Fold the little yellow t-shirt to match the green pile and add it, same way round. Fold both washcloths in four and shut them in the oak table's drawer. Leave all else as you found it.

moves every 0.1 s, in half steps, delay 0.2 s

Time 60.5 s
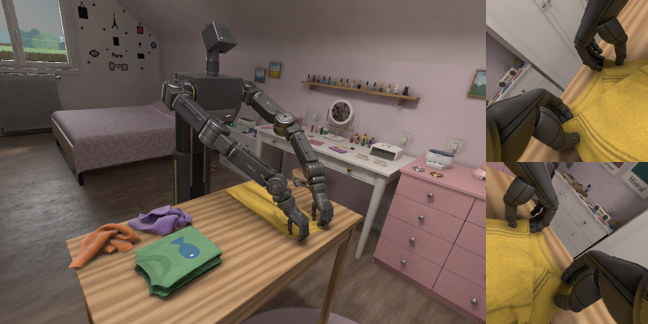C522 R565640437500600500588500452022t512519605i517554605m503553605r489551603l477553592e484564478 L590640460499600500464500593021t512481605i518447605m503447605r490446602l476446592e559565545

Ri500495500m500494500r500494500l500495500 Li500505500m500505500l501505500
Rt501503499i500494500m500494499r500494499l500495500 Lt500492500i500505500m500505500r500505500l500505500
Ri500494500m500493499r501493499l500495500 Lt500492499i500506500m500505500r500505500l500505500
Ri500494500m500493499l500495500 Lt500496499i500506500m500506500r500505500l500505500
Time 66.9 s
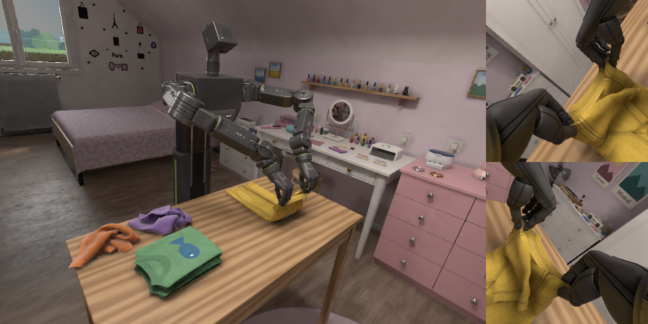C522 R551615453503600498588496452000t512531604i518541605m502539606r490537601l476540592e461539458 L576615476501600496464504593000t511471605i514459605m504460605r490462602l477460592e581540566

R473460532497500497500 L473458532498500499500e512478528
R470460535 L472460534498500499500e510480528
R467462538497500497500 L469464537496500499500e509480527
R463466541499500496500 L465468540496500499500e511486532
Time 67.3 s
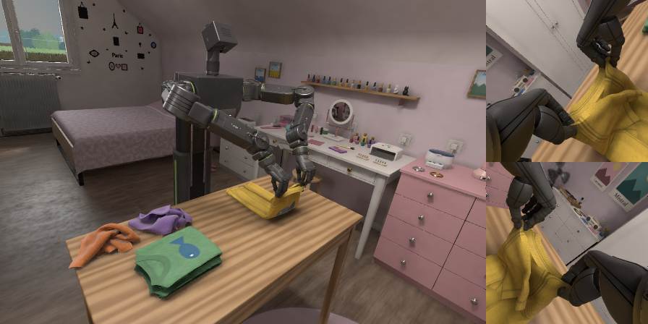C522 R547609457505600497588495452000t512531604i518541605m502539606r490537601l476540592e458534457 L573609480502600495464505593000t511471605i514459605m504460605r490462602l477460592e583536570

R460468544498500494500 L460468544493500498500e511490534
R457474547496500493500 L457472549493500498500e512498538
R454478552496500493500 L454476552491500496500e509500535
R452482552495500491500 L452482554491500496500
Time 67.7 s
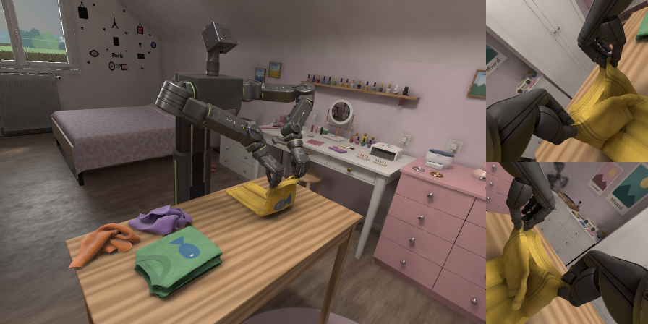C522 R542604464507600496587492452000t512531604i518541605m502539606r490537601l476540592e452532456 L567604486503600492464509593000t511471605i514459605m504460605r490462602l477460592e585533575

R452490554495500491500 L452490554491500496500
R452502552495498491500 L452502554491500496500
R452514552495500491500 L454514552491500496500
R453528550495500491500e484534496 L454528552491500496500
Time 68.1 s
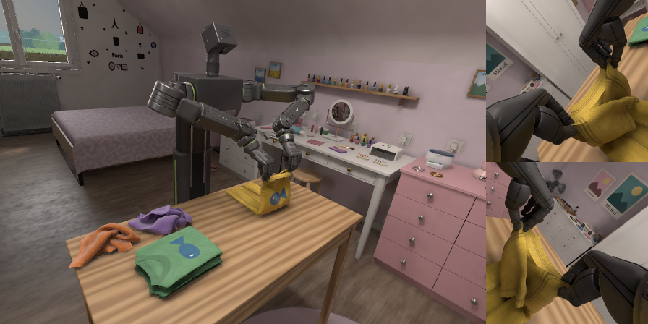C522 R535601472512599493587486452000t512531604i518541605m502539606r490537601l476540592e446532455 L560601494505599487464514592000t511471605i514459605m504460605r490462602l477460592e587534582

R453536550495500491500e489538497 L456536551491500496500
R455544549495500491500 L455544549491500496500
R455550549495500491500 L455550549491500496500
R457552549495500491500 L457552549491500496500e496554507
